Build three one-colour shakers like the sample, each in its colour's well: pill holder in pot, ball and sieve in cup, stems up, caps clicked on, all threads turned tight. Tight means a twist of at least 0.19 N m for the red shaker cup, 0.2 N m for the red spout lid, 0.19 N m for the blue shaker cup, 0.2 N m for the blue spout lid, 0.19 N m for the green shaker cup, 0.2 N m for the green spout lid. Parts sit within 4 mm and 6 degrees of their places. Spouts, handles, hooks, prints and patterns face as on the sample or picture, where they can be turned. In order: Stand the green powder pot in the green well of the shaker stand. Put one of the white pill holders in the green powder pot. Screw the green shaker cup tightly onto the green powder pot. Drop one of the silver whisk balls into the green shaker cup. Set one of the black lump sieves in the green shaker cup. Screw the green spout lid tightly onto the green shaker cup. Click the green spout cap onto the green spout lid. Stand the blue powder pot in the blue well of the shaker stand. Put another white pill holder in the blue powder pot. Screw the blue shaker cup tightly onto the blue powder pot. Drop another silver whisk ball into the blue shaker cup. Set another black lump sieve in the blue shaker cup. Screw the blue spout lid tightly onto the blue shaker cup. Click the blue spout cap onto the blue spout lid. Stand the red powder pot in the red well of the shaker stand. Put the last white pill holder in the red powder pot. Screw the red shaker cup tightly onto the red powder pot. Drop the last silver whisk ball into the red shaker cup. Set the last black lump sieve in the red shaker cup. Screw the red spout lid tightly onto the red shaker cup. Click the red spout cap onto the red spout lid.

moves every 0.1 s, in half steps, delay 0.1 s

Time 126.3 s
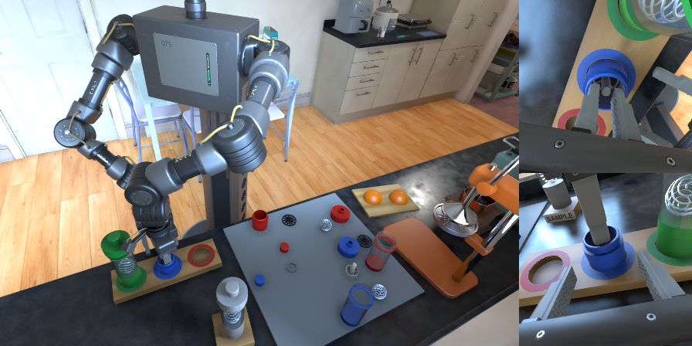C541 R437698380542535416411500455073e353648456 L444693370500600500440500580015e497596380

L561468487500496500540
L585472483500496500540
L598474480502494501540e589470493
L605476479502494501500e596470499
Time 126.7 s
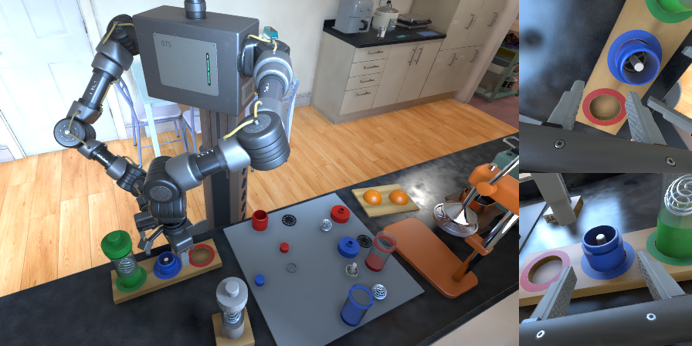C541 R437698380542535416411500455073e353647456 L460686366500600500437500578064e513590378

L605478479500494500500
L605480479501494498500
L603480478501494498500
L608482478500496500500
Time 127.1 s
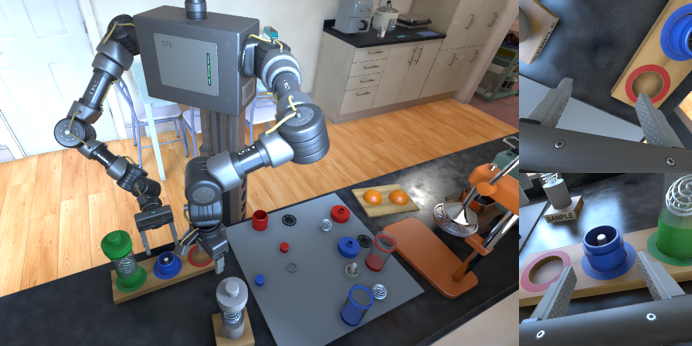C541 R437698380542535416411500455073e353648456 L482682361500600500434500575075e534586380

L608484478500496500500
L608486478500494500500e580484527
L608484478500494500500e574478530
L605484479500494500500
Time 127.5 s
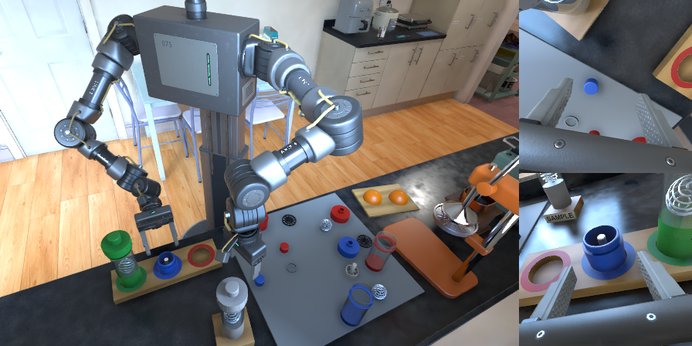C541 R437698380542535416411500455073e353648456 L506678356500600500431500572075e552583385

L603486478501494498500
L606486477501494498500
L606486477498494499500
L608488478
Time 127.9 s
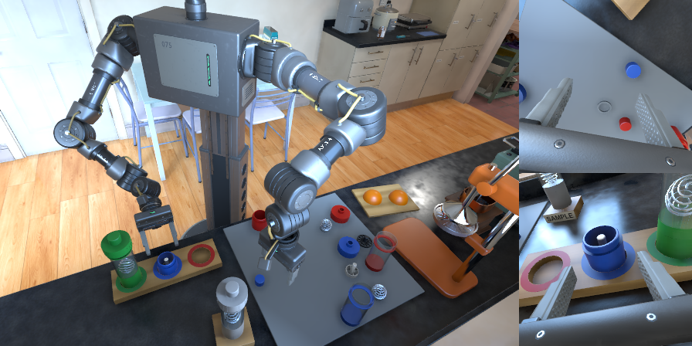C541 R437698380542535416411500455073e353648456 L528675350500600500428500569075e565581392

L607490479500496500500e540490528
L608490478500494500500
L606488477500494500500
L603492478501494498500
